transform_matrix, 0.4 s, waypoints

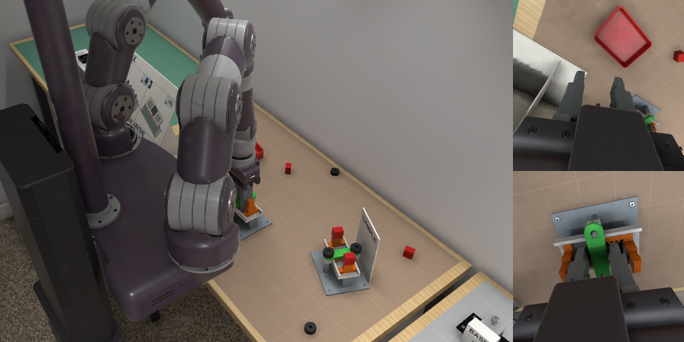R 316 53 68, 0 0 -100, -1 -100 0, 31. L 435 316 198, 0 0 -100, 40 -92 0, 38. Base. Camera -259 -756 1001, 47 60 -65, 80 -60 1
right matrix: 1.000 -0.006 -0.001 0.316 -0.006 -1.000 -0.003 0.053 -0.001 0.003 -1.000 0.068; gripper: 0.031
left matrix: 0.918 0.398 0.001 0.435 0.398 -0.918 0.003 0.316 0.002 -0.003 -1.000 0.198; gripper: 0.038
base: 0.000 0.000 0.000

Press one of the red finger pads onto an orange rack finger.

right matrix: 1.000 -0.015 -0.003 0.316 -0.015 -1.000 -0.008 0.053 -0.003 0.008 -1.000 0.098
left matrix: 0.922 0.387 -0.001 0.453 0.387 -0.922 0.009 0.290 0.003 -0.009 -1.000 0.178
